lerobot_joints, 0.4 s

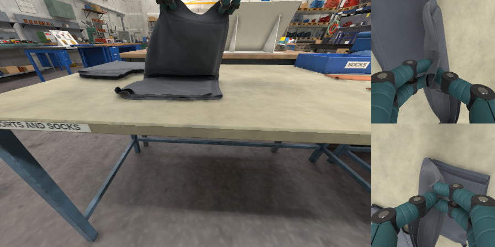R joints 122 51 -70 87 84 -91 -126, 616 -81 203, 35 0 -94, -93 -16 -34, 0, tips 0 -4 141, 12 9 145, -12 7 144. L joints 124 47 -71 84 -96 91 49, 615 56 213, 35 -1 -94, 91 -25 34, 0, tips 0 6 142, 12 -9 145, -12 -9 145. Torso joints 386. Base. Head 2 32. Camera 185 3 132, 85 3 -53, 3 -100 0
{"right_j1.pos": 122.1, "right_j2.pos": 50.5, "right_j3.pos": -70.1, "right_j4.pos": 86.6, "right_j5.pos": 83.7, "right_j6.pos": -91.0, "right_j7.pos": -125.8, "right_grip.pos": 0, "right_thumb_x.pos": 0.0, "right_thumb_y.pos": -4.0, "right_thumb_z.pos": 140.9, "right_index_x.pos": 11.5, "right_index_y.pos": 8.6, "right_index_z.pos": 144.9, "right_middle_x.pos": -11.5, "right_middle_y.pos": 7.3, "right_middle_z.pos": 144.4, "left_j1.pos": 124.4, "left_j2.pos": 47.2, "left_j3.pos": -71.0, "left_j4.pos": 83.9, "left_j5.pos": -95.6, "left_j6.pos": 91.2, "left_j7.pos": 49.5, "left_grip.pos": 0, "left_thumb_x.pos": 0.0, "left_thumb_y.pos": 5.7, "left_thumb_z.pos": 142.1, "left_index_x.pos": 11.5, "left_index_y.pos": -8.9, "left_index_z.pos": 144.6, "left_middle_x.pos": -11.5, "left_middle_y.pos": -8.8, "left_middle_z.pos": 144.7, "t1.pos": 386.1, "forward.pos": 0.0, "left.pos": 0.0, "turn_left.pos": 0.0, "pan.pos": 1.9, "tilt.pos": 32.0}

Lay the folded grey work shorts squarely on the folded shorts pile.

{"right_j1.pos": 118.3, "right_j2.pos": 53.4, "right_j3.pos": -70.6, "right_j4.pos": 98.7, "right_j5.pos": 81.8, "right_j6.pos": -89.6, "right_j7.pos": -122.6, "right_grip.pos": 0, "right_thumb_x.pos": 0.0, "right_thumb_y.pos": 15.5, "right_thumb_z.pos": 128.7, "right_index_x.pos": 11.5, "right_index_y.pos": -10.6, "right_index_z.pos": 135.1, "right_middle_x.pos": -11.5, "right_middle_y.pos": -10.4, "right_middle_z.pos": 135.3, "left_j1.pos": 120.6, "left_j2.pos": 50.7, "left_j3.pos": -71.6, "left_j4.pos": 97.2, "left_j5.pos": -97.2, "left_j6.pos": 89.6, "left_j7.pos": 53.1, "left_grip.pos": 0, "left_thumb_x.pos": 0.0, "left_thumb_y.pos": -15.6, "left_thumb_z.pos": 128.6, "left_index_x.pos": 11.5, "left_index_y.pos": 9.6, "left_index_z.pos": 134.8, "left_middle_x.pos": -11.5, "left_middle_y.pos": 9.7, "left_middle_z.pos": 135.5, "t1.pos": 386.2, "forward.pos": 0.0, "left.pos": 0.0, "turn_left.pos": 0.0, "pan.pos": 1.9, "tilt.pos": 32.0}
